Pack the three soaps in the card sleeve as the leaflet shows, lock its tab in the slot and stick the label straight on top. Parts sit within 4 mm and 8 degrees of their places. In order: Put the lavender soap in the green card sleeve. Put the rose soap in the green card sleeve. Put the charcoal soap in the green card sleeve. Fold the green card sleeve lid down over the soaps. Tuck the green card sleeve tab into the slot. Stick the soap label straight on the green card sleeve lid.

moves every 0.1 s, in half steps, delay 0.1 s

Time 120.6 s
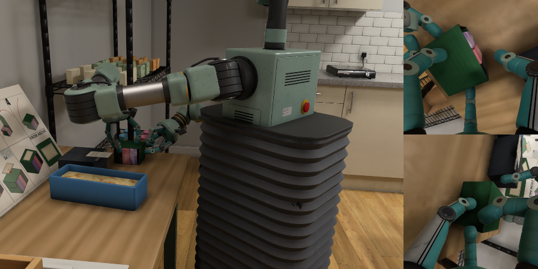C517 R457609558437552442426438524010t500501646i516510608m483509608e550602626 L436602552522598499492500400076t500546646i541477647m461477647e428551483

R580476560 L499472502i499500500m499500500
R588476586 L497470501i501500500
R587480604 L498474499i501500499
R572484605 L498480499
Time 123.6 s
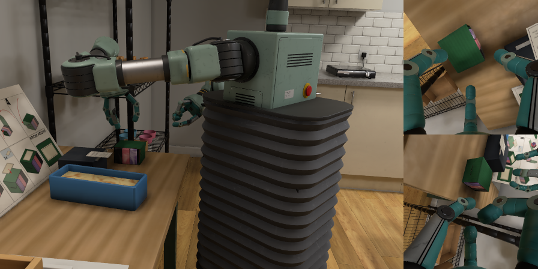C517 R479589584438552441426437524010t500500647i516510608m483509608e576581647 L435581552521598498492500400076t500546646i540477646m461477647e427534483

R503444499e498446499 L503444499e500448504
R503444499e500446500 L503444499e500448504
R503446499e500446500 L503444499e500448504
R503448499e500446500 L503446499e500450504
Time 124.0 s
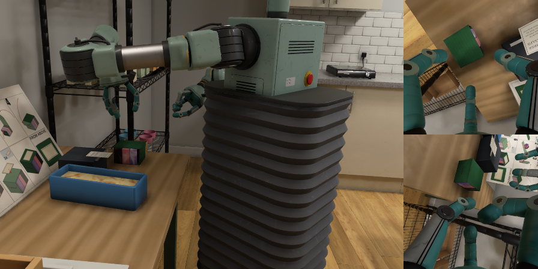C517 R479580584438552441426437524010t500500647i516510608m483509608e576572647 L435572552521598498492500400076t500546646i540477646m461477647e427525483

R503444499e498446499 L503444499e500448504
R503444499e498444499 L503444499e500446504
R503442499e498444499 L504442500e500446504
R503448499e501446498 L504448500e500450504
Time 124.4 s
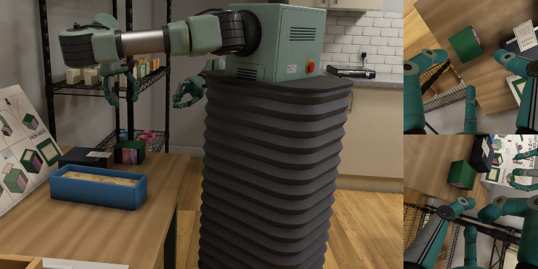C517 R479571584438552441426437524010t500500647i516510608m483509608e576563647 L435563552521598498492500400076t500546646i540477646m461477647e427516483

R503460499e503454495 L503458499e501458505
R503474499e503470495 L502474501
hold
hold
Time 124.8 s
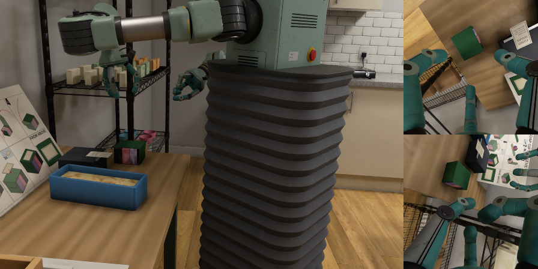C517 R479565584438552441426438524010t500500647i516510608m483509608e577555647 L435556552521598498492500400076t500546646i540477646m461477647e427508483

hold
hold
hold
hold
L503504490499488506500t500494496i495503495m505503494
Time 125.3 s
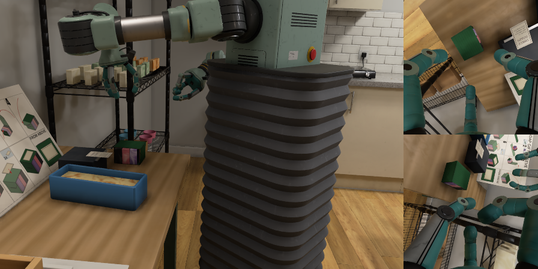C517 R479565584438552441426438524010t500500647i516510608m483509608e577555646 L435556552521598498492500400076t500546646i540477646m461477647e427508483

L501514479497474510500t500490492i490506488m511506487
L498530464494454517500t500488488i489506487m511506486
L499540452493440524500t500490494i496502499m503502499
L498546445495430527500t500491497i491506498m509505499
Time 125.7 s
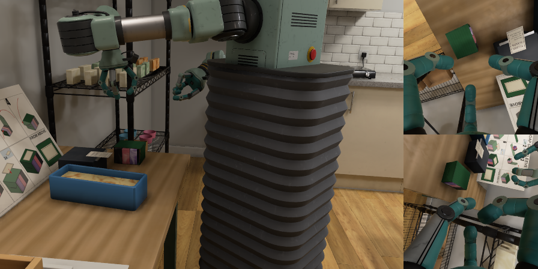C517 R479565584438552441426437524010t500500647i516510608m483509608e577555646 L434560548515599499509498400051t500535637i529483635m472483635e428508480

L498548442498424529500t500502501i499501497m501501498
L497548444501424529500t500503499
L497550444504424528500t500501497i504498500m496498500
L497550444507424527500t500499496i502499499m498499498
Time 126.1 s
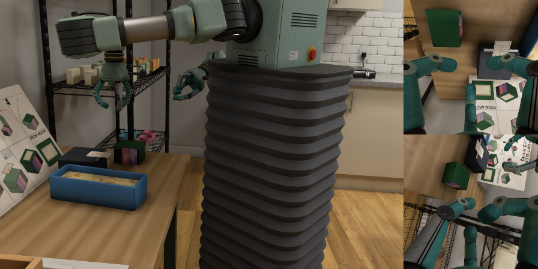C517 R479565584438552441426437524010t500500647i516510608m483509608e577555646 L433569539498600500550501414047t500533636i527485633m474485633e431509470

L497550444510424530500m499500499
L497548444513424529500t500500499
L497548444517424529500
L497550444521426527500
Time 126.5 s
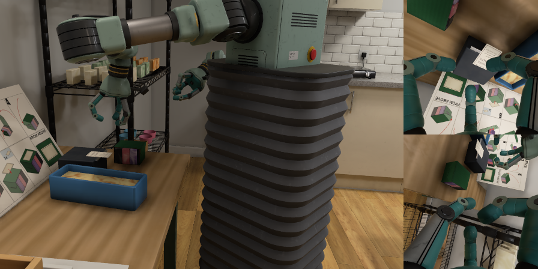C517 R479565584438552441426437524010t500500647i516510608m483509608e577555646 L431578530481598501581516444048t500532632i528484632m472484633e435511461

L498548445524428526500
L499542452521440522500
L498530464517452518500
L499518478512472512500
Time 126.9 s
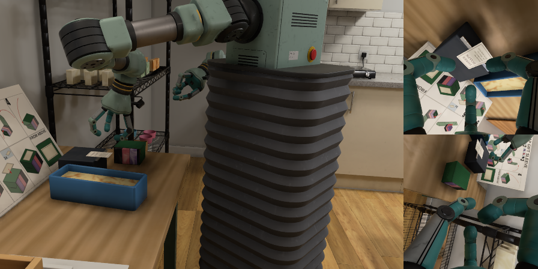C517 R479565584438552441426437524010t500500647i516510608m483509608e577555646 L430586521466594503592534482048t500532633i528484632m472484633e440512453

hold
hold
hold
hold
L501514498
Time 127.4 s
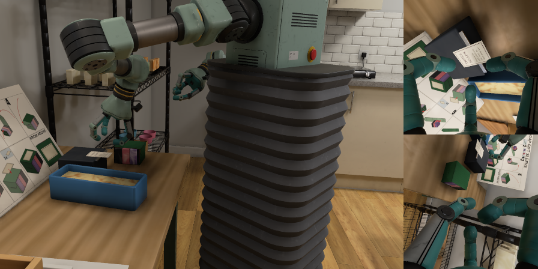C517 R479565584438552441426437524010t500500647i516510608m483509608e577555646 L430588519463593503592537492048t500532633i528484632m472484633e441513451

L498534496500498500500
L498554496
L497558498
L494550499
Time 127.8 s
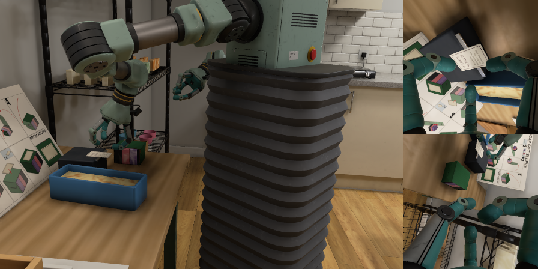C517 R479565584438552441426437524010t500500647i516510608m483509608e577555646 L429593518463593503592537492048t500532633i528484632m472484633e441515451

L490538501
L483522501
L477506503
L477492503
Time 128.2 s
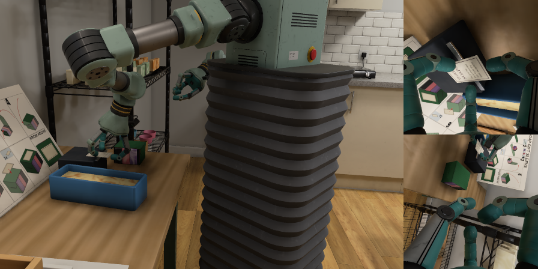C517 R479565584438552441426437524010t500500647i516510608m483509608e577555646 L427600518463593503592537492048t500532633i528484632m472484633e441518453

L483482501
L490476501
L493474500t500497500i496502500m503502500
L495476501t500496500m504502500
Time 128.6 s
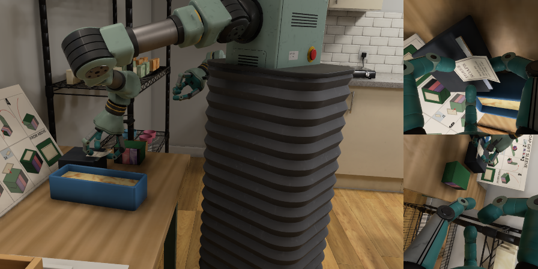C517 R479565584438552441426437524010t500500647i516510608m483509608e577555646 L423599519463593503592537492048t500532633i528484632m472484633e441517452

L495480501i496502500m505502500
L497486501498500499500i496502500m505502500
L503492499499500497500t500494500i496502500m505503500
L505496499499500495500i496502500m504503500
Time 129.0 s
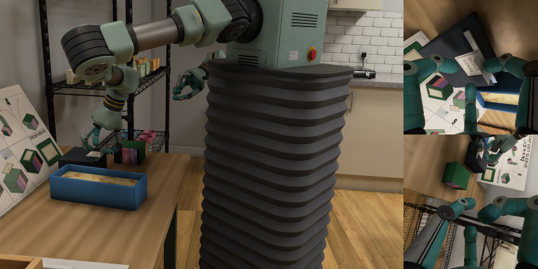C517 R479565584438552441426437524010t500500647i516510608m483509608e577555646 L422596519463593503593537492039t500528633i524486632m477486633e441515452

L507498500500500493500i496502500m504503500
L507498500500500493500t500497500i496502500m505503500
L510498499t500497500i496502500
L510500499499500495500t500497500i496503500m505503500
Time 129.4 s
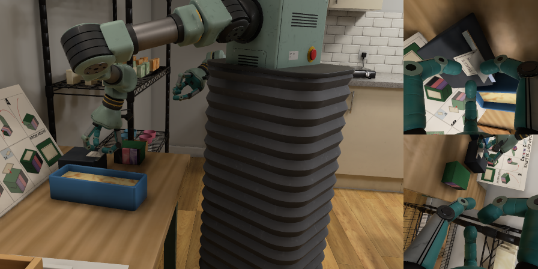C517 R479565584438552441426437524010t500500647i516510608m483509608e577555646 L423596519466594502594534492027t500523633i519489632m482490633e441515452

L512500500500500493500t500496500i496503500m505503500
L510500499500500493500t500496500i496503500m505503500
L510500499500500493500t500496500i496502500m505503500
L510500499499500495500t500496500i496502500m505503500
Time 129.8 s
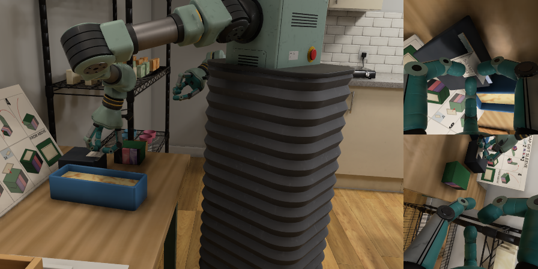C517 R479565584438552441426437524010t500500647i516510608m483509608e577555646 L424596519470595502595530492017t500518633i514492632m488493633e441515452

L509500501499500495500t500495500i496502500m505503500
L511500502500500493500t500495500i496502500m505503500
L510500499t500495500i496502500m505503500
L510498499501500494500t500500499i496502500
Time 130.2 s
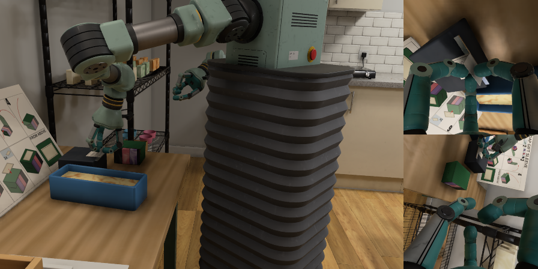C517 R479565584438552441426437524010t500500647i516510608m483509608e577555646 L426597519473596502596527492005t500513633i510494633m493496633e441515452

L510498499500500493500t500501500i496503500
L510500499500500493500i495503500
L507498500499500495500t500497499i497501498m504502497
L503492499t500495497i495502495m507503494
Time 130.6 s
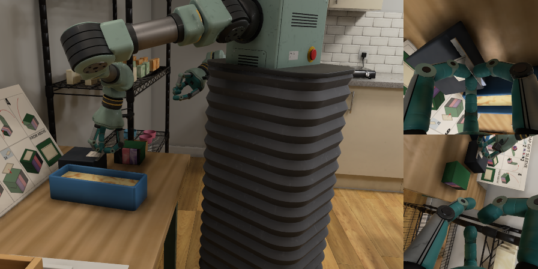C517 R479565584438552441426437524010t500500647i516510608m483509608e577555646 L427597519477597502597523492002t500513633i507497634m494498634e441514452

L497482501499500497500t500493496i493503493m510505492
L493472500
L487466502
L483460501
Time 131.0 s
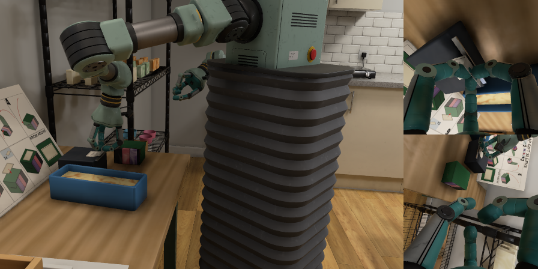C517 R479565584438552441426437524010t500500647i516510608m483509608e577555646 L426596519479598501597521492000t500511632i507497632m495498633e441513452

L477454503
L477446503
L480440502
L488444500
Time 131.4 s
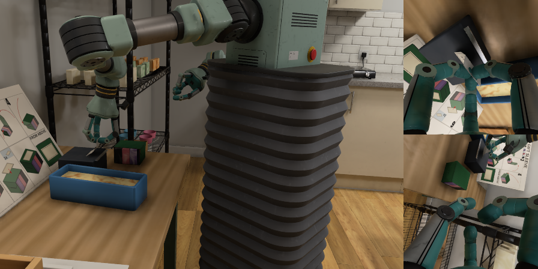C517 R479564584438552441426437524010t500500647i516510608m483509608e577555646 L423589519479598501598521492000t500510632i507497632m496498633e440510451

L496452500
L500468500
hold
hold
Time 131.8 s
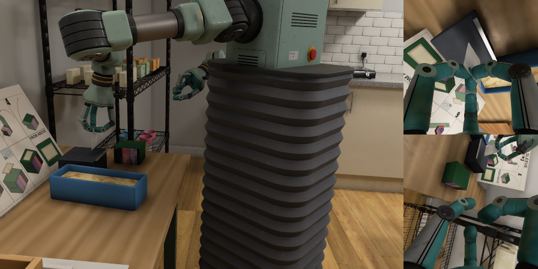C517 R479565584438552441426437524010t500500647i516510608m483509608e577555646 L421581519479598501597521492000t500510632i507497632m496498633e441507450

hold
hold
L510488518
L518480539501500503500
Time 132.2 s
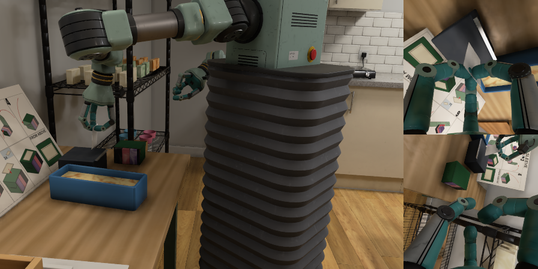C517 R479565584438552441426438524010t500500647i516510608m483509608e577555646 L421580519479598501598521492000t500510632i507497632m496498633e441507450

L531478573500500504500
L541484598501500505500
L549494616501500505500
L551502620500500507500
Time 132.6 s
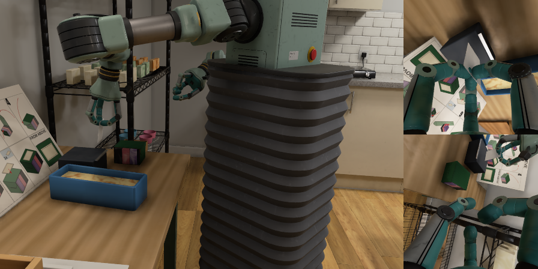C517 R479564584438552441426437524010t500500647i516510608m483509608e577555646 L425578529478597502597522492000t500510632i507497632m496498633e436511458

L553510621
L550518614500500507500
L542528593
L529532567501500505500
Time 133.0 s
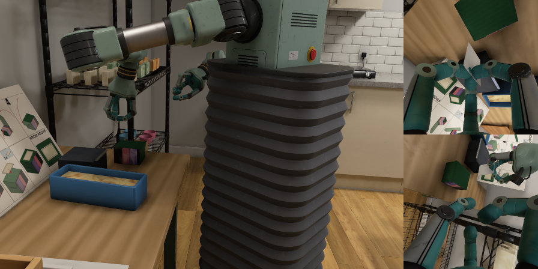C517 R479565584438552441426438524010t500500647i516510608m483509608e577555646 L433579549475597502596525492000t500510632i507497632m496498633e430519480

L519524537
hold
L505502503
R503498499
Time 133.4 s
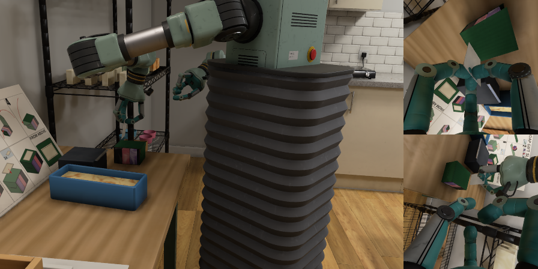C517 R479565584438552441426437524010t500500647i516510608m483509608e577555646 L436584558472596502596528492000t500510632i507497632m496498633e430523490

hold
hold
L503502499499500506500
L505510499498502515500
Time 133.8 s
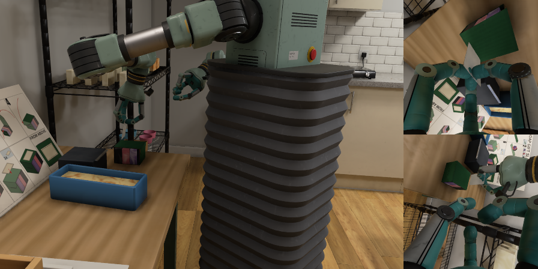C517 R479565584438552441426437524010t500500647i516510608m483509608e577555646 L436584558472596502596528492000t500510632i507497632m496498633e430523490

L508518498497502524500
L510522499497502531500
L508522498496502530500
L507518500497502524500
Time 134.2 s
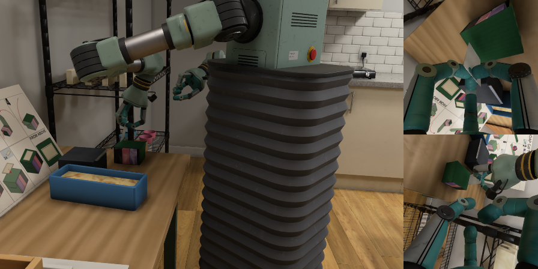C517 R479565584438552441426437524010t500500647i516510608m483509608e577555646 L436587557460592501591540491000t500510632i507497632m496498633e431526493

L510516499498500503500
L517518499498500480500
L521520496496500465500
L521520496495500457500
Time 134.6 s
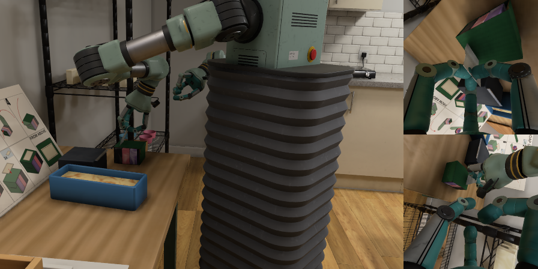C517 R479565584438552441426437524010t500500647i516510608m483509608e577555646 L438591557460591499591540490000t500510632i507497632m496498633e431529496

L518522497496500456500
L514522499498500457500
L510526499498500457500
L509528501497500458500
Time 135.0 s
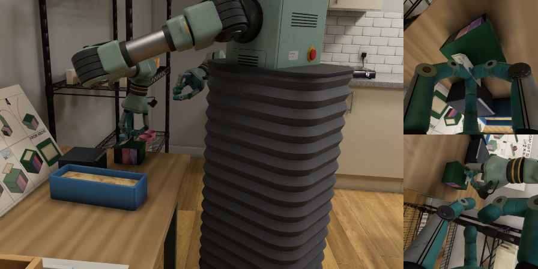C517 R479565584438552441426437524010t500500647i516510608m483509608e577555646 L442596557484599497598516489000t500510632i507497632m496498633e432529492

L505526499497500463500
L503522499499500471500t500496498i495502496m507504495
L503516499500500477500t500499500i498501499m502501499
L504512500503498483500t500501500i501500500m499500500
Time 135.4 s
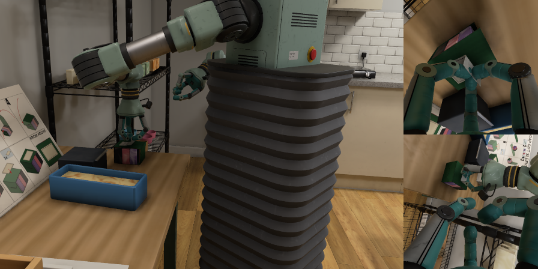C517 R479565584438552441426437524010t500500647i516510608m483509608e577555646 L443600557504600496599495489000t500510632i507497632m496498633e432530490

L504508500503496488500t500502500i502499500m498499500
L507506500503496488500t500504500i503498500m497498500
L507508500503496488500t500505500i503498499m496498499
L507508500503498488500t500506501i504497500m493496499
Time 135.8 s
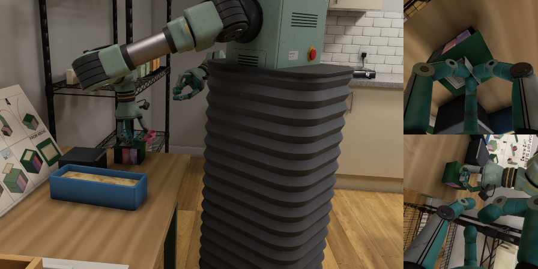C517 R479565584438552441426437524010t500500647i516510608m483509608e577555646 L443602557513599497599487490004t500513631i510496633m493497634e433531489

L505510499502498489500t500506502
L503510499500500488500m496497500
L501508498496500479500t500503502
L498506499495500469500t500501502
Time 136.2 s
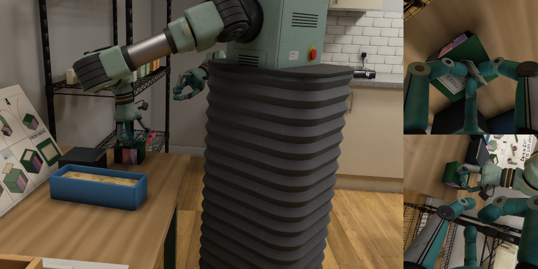C517 R479565584438552441426437524010t500500647i516510608m483509608e577555646 L445603557520598498597480491016t500519632i513493632m487493632e433532488

L496504500495500462500t500500501i499500500m501500500
L496502500496500460500t500496499i496501499m503501499
L497502498496500460500t500493497i494502497m506502497
L498502499497500463500t500493497i494502497m506502497
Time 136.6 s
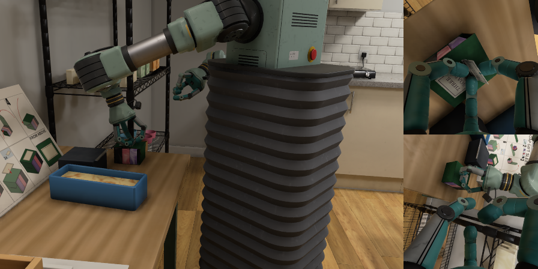C517 R479565584438552441426437524010t500500647i516510608m483509608e577555646 L444603557540591496591459492013t500519632i511495631m489495631e433532491

L500500500497500470500t500497499i498500499m503500499
L503498499499500478500t500503501i505496502m495496502
L505498499499500486500t500506502i509493504m491493504
L505498499498500487500t500506502i510493504m490493504
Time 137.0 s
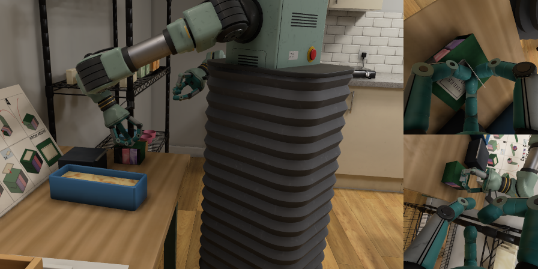C517 R479565584438552441426437524010t500500647i516510608m483509608e577555646 L444603557555583496583445492007t500516631i509496629m491496629e433533495

L504500498t500504502i510493504m490493504
Lt500503501i509494504m491493504
Li509494504m491493504
Li508493504m492493504
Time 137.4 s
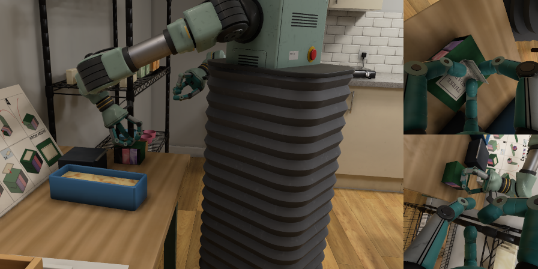C517 R479565584438552441426437524010t500500647i516510608m483509608e577555646 L444602557558581496581441493019t500520633i515493630m485493630e433534496

Li508493505m492492505
Lt500501499i507493505m492492505
hold
Lt500500499i507492506m493492506
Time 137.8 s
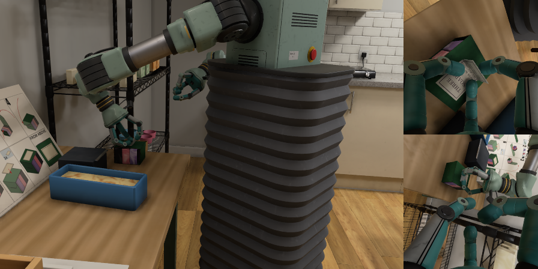C517 R479565584438552441426437524010t500500647i516510608m483509608e577555646 L444602557558581496581441493023t500521633i517492630m483492630e433534496

L504504498499502495500t500503499i509491506m491490506
L504502498498502485500i509490506m490489506
L504502498497500477500t500505499i511489506m488488506
L504502498497500475500i512489506m488488506
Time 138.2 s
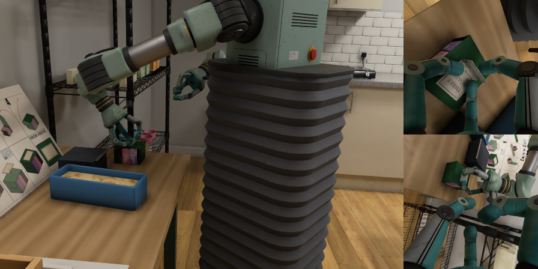C517 R479565584438552441426437524010t500500647i516510608m483509608e577555646 L444601558562578495578438493027t500523633i519490632m481490632e433534497

L505504496497500477500t500501500
L503506495496502484500t500499500m492491504
L504508493497502489500i505494503
Lm494492502
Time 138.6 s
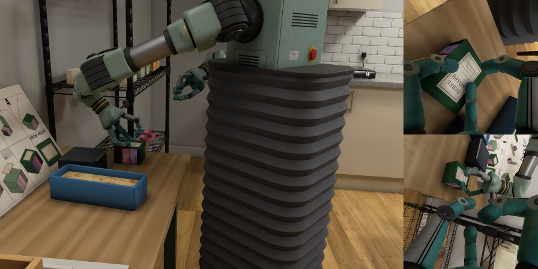C517 R479565584438552441426437524010t500500647i516510608m483509608e577555646 L444600558570571494571430494036t500524632i524486634m477487634e434534502

Li504495502m495492502
Li503496502
Li502497502m496493502
Lm497493502
L505508491500500500500t500498500i498501500m501498500
L507500492501500510500t500499499i497502498m503501498
L510492492501500522500t500497498i493504496m507503496
